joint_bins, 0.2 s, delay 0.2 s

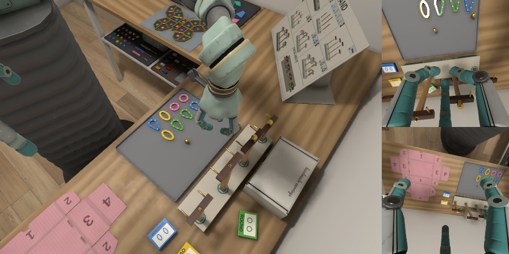R joints 106 10 -84 92 -116 122 132, 452 23 436, 0 0 -100, 0 100 0, 142, tips 0 -82 147, 71 41 147, -71 41 147. L joints 52 52 -47 91 112 -127 26, 502 390 189, -2 2 -100, -67 74 2, 25, tips 0 21 147, 18 -10 147, -18 -11 147. Torso joints 496. Base. Camera 742 191 690, -46 23 -86, 50 87 -3

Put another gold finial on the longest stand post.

128 128 128 128 128 128 128 255 128 128 128 128 128 128 128 128 128 107 128 131 142 109 143 122 44 128 128 128 128 128 128 128 128 128 128 128 128 128
